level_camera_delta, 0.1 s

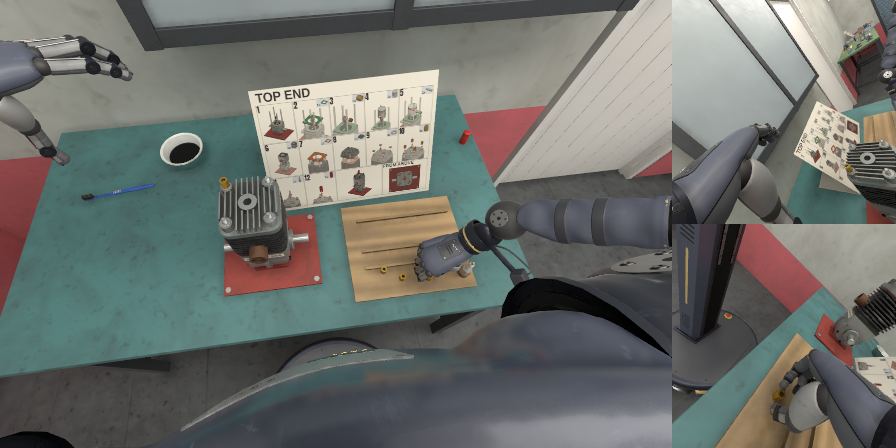R 219 714 226, 0 100 0, -96 0 -29, 12, tips 15 27 124, 15 66 126, 7 43 74, -10 41 65, -22 39 60. L -317 309 314, 29 91 30, -63 42 -65, 96, tips 15 23 117, 21 -116 117, 4 -117 119, -12 -118 115, -28 -114 94. Base. Head -16 63. Camera 732, 0 89 45, 100 0 0

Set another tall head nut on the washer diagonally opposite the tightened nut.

R500500500500500500494t500505500i500493500m500501500r500500500l500500499 L500500500t501500500m500500500l499500500 B500500500 E500500
